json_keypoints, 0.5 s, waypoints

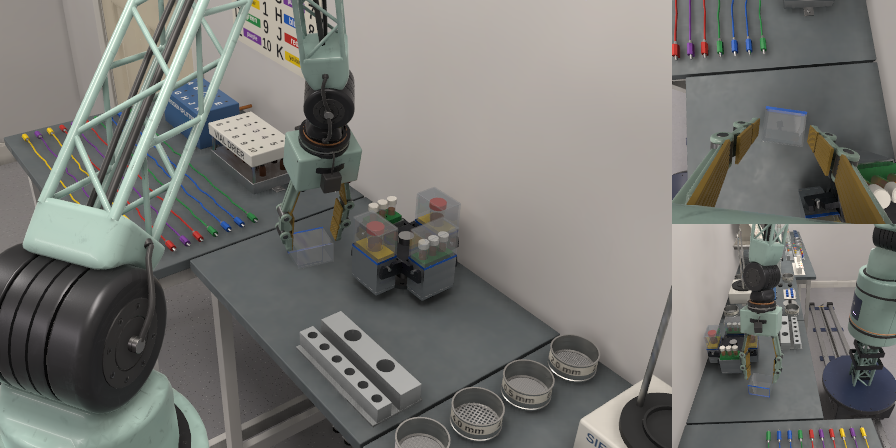R 604 459 67, 6 26 -97, 97 -22 0, 89. Camera -90 -620 913, 48 69 -54, 82 -57 1
{"arm": {"points": [597.5, 428.0, 182.8, 551.0, 470.9, 67.2, 657.3, 446.5, 66.8]}}

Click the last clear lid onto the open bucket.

{"arm": {"points": [596.8, 428.6, 153.9, 562.3, 469.2, 37.9, 646.9, 449.0, 38.4]}}
